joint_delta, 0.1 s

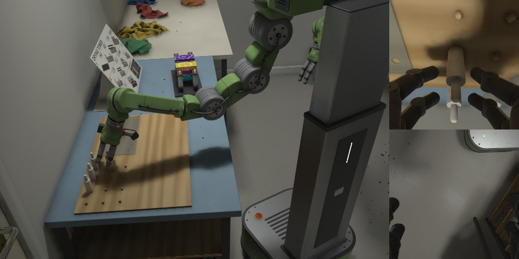R joints 24 -33 51 100 105 164 -9, 337 -310 23, 0 0 -100, 0 100 0, 126, tips 18 -74 147, 18 74 147, -18 74 147, -18 -74 147. L joints 79 21 30 61 151 107 44, 220 791 63, 16 37 -91, -91 41 0, 37, tips 19 27 147, 18 -26 147, -18 -26 147, -18 26 147. Torso joints 685. Base. Camera -830 936 887, 73 -35 -58, -47 -88 -5

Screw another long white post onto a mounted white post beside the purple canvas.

L500499501501499501499497t500497500i500503500m500503500r500497500 B500500500
